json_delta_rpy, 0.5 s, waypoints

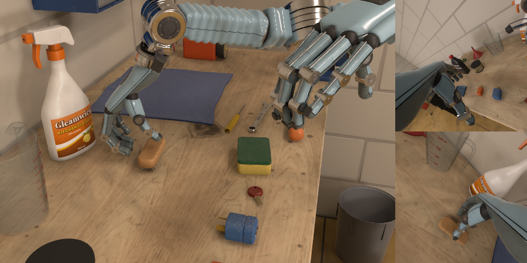R 712 -373 51, -37 27 -89, 72 -52 -46, 53, tips 16 55 128, 25 125 127, 6 125 127, -11 125 123, -27 128 106. L 582 -22 252, 0 0 -100, -100 0 0, 108, tips 16 -23 126, 25 -155 127, 6 -155 127, -11 -156 122, -28 -156 103. Camera 948 339 482, -40 -78 -49, -89 46 -2

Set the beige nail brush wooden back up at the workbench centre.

{"right": {"position": {"x": -17.9, "y": 9.1, "z": 40.0}, "rotation": {"roll": -3.7, "pitch": -5.4, "yaw": 1.2}, "grip": 0.50, "thumb": {"thumb_x": -0.5, "thumb_y": -1.9, "thumb_z": 0.5}, "index": {"index_x": -0.1, "index_y": -0.2, "index_z": 0.0}, "middle": {"middle_x": 0.0, "middle_y": -0.5, "middle_z": -0.2}, "ring": {"ring_x": 0.0, "ring_y": 0.2, "ring_z": 0.0}, "little": {"little_x": 0.0, "little_y": 0.2, "little_z": 0.0}}, "left": {"position": {"x": 0.0, "y": 0.1, "z": -0.2}}}
